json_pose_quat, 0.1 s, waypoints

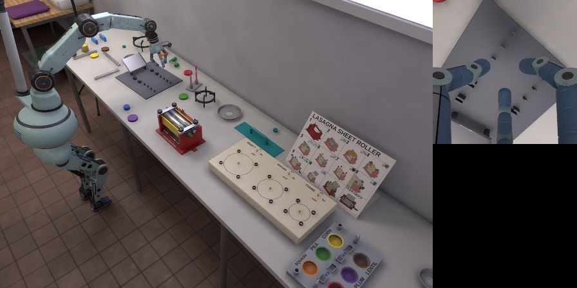R 627 -191 140, 11 -18 -98, -99 -15 -8, 41, tips 0 -29 147, 25 14 147, -25 14 147. Base. Camera -468 -1778 1250, 51 51 -69, 71 -71 0
{"arm": {"position": [0.627, -0.191, 0.140], "rotation": [0.035, 0.751, -0.651, 0.101], "gripper": 0.041, "thumb": [0.000, -0.029, 0.147], "index": [0.025, 0.014, 0.147], "middle": [-0.025, 0.014, 0.147]}, "base": [0.000, 0.000, 0.000]}

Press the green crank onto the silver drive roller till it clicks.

{"arm": {"position": [0.626, -0.192, 0.140], "rotation": [0.033, 0.755, -0.647, 0.102], "thumb": [0.000, -0.029, 0.146]}, "base": [0.001, 0.019, 0.000]}
